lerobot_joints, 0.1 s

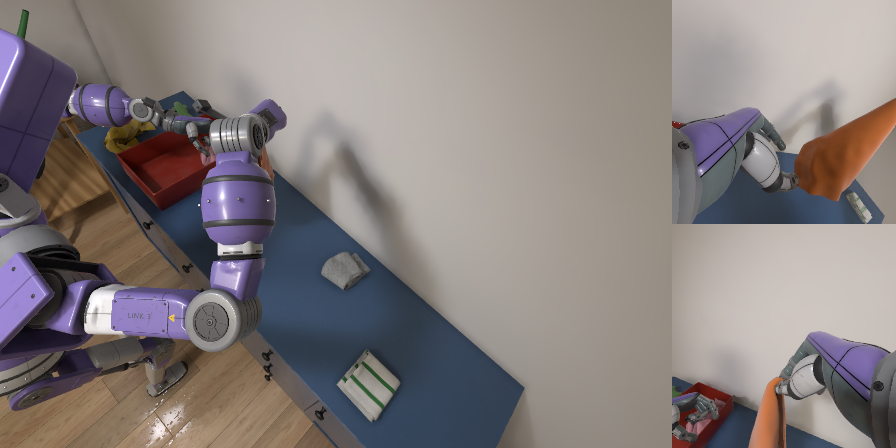R joints 143 58 -80 101 93 -62 55, 552 -148 461, 19 51 -84, 97 5 24, 0, tips 14 42 125, 17 52 126, 6 45 63, -10 43 56. L joints 92 56 -71 106 113 -20 41, 546 44 242, -12 -94 -31, -99 13 0, 25, tips 15 -19 124, 15 -75 125, 7 -43 74, -10 -40 66. Torso joints 419. Base. Camera 180 -614 1000, 49 26 -83, 67 -73 16
{"right_j1.pos": 143.0, "right_j2.pos": 57.6, "right_j3.pos": -80.2, "right_j4.pos": 101.5, "right_j5.pos": 92.9, "right_j6.pos": -62.2, "right_j7.pos": 54.7, "right_grip.pos": 0, "right_thumb_x.pos": 14.0, "right_thumb_y.pos": 41.7, "right_thumb_z.pos": 124.7, "right_index_x.pos": 17.5, "right_index_y.pos": 52.4, "right_index_z.pos": 126.0, "right_middle_x.pos": 6.5, "right_middle_y.pos": 44.8, "right_middle_z.pos": 62.7, "right_ring_x.pos": -10.2, "right_ring_y.pos": 42.8, "right_ring_z.pos": 55.8, "left_j1.pos": 91.8, "left_j2.pos": 56.3, "left_j3.pos": -70.9, "left_j4.pos": 105.7, "left_j5.pos": 113.1, "left_j6.pos": -19.7, "left_j7.pos": 40.7, "left_grip.pos": 26, "left_thumb_x.pos": 15.2, "left_thumb_y.pos": -19.1, "left_thumb_z.pos": 124.2, "left_index_x.pos": 14.8, "left_index_y.pos": -74.8, "left_index_z.pos": 125.2, "left_middle_x.pos": 6.5, "left_middle_y.pos": -43.1, "left_middle_z.pos": 73.9, "left_ring_x.pos": -9.9, "left_ring_y.pos": -40.3, "left_ring_z.pos": 66.0, "t1.pos": 419.3, "forward.pos": 0.0, "left.pos": 0.0, "turn_left.pos": 0.0}

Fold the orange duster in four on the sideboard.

{"right_j1.pos": 143.1, "right_j2.pos": 57.6, "right_j3.pos": -80.2, "right_j4.pos": 101.5, "right_j5.pos": 92.9, "right_j6.pos": -62.2, "right_j7.pos": 54.7, "right_grip.pos": 0, "right_thumb_x.pos": 17.3, "right_thumb_y.pos": 63.6, "right_thumb_z.pos": 115.5, "right_index_x.pos": 20.3, "right_index_y.pos": 30.2, "right_index_z.pos": 116.1, "right_middle_x.pos": 6.5, "right_middle_y.pos": 44.6, "right_middle_z.pos": 62.8, "right_ring_x.pos": -10.2, "right_ring_y.pos": 42.0, "right_ring_z.pos": 56.4, "left_j1.pos": 91.8, "left_j2.pos": 56.3, "left_j3.pos": -70.9, "left_j4.pos": 105.7, "left_j5.pos": 113.2, "left_j6.pos": -19.7, "left_j7.pos": 40.7, "left_grip.pos": 26, "left_thumb_x.pos": 15.0, "left_thumb_y.pos": -18.9, "left_thumb_z.pos": 124.3, "left_index_x.pos": 14.8, "left_index_y.pos": -74.7, "left_index_z.pos": 125.1, "left_middle_x.pos": 6.5, "left_middle_y.pos": -43.1, "left_middle_z.pos": 74.1, "left_ring_x.pos": -9.9, "left_ring_y.pos": -40.3, "left_ring_z.pos": 66.1, "t1.pos": 419.3, "forward.pos": 0.0, "left.pos": 0.0, "turn_left.pos": 0.0}
